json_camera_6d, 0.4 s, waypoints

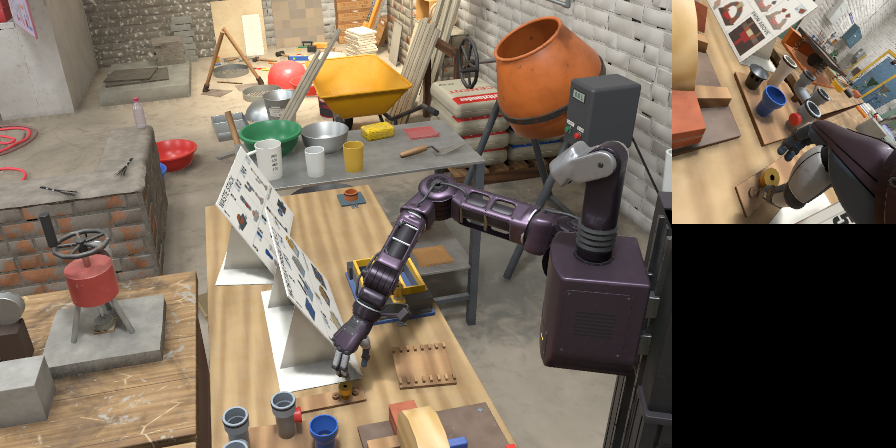R 40 311 1379, 6 87 48, -77 35 -53, 39, tips 13 13 105, 20 65 105, 5 65 105, -9 34 56, -18 33 50. Base. Camera 1031, -6 -88 -48
{"arm": {"position": [0.040, 0.311, 1.379], "rotation": [0.635, 0.338, -0.695, -0.770, 0.352, -0.532], "gripper": 0.039, "thumb": [0.013, 0.013, 0.105], "index": [0.020, 0.065, 0.105], "middle": [0.005, 0.065, 0.105], "ring": [-0.009, 0.034, 0.056], "little": [-0.018, 0.033, 0.050]}, "base": [0.000, 0.000, 0.000]}

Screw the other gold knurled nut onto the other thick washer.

{"arm": {"position": [0.017, 0.329, 1.394], "rotation": [0.639, 0.341, -0.690, -0.767, 0.345, -0.540], "gripper": 0.040, "thumb": [0.013, 0.013, 0.105], "index": [0.020, 0.065, 0.105], "middle": [0.005, 0.066, 0.105], "ring": [-0.009, 0.034, 0.055], "little": [-0.017, 0.033, 0.050]}, "base": [0.000, 0.000, -0.001]}
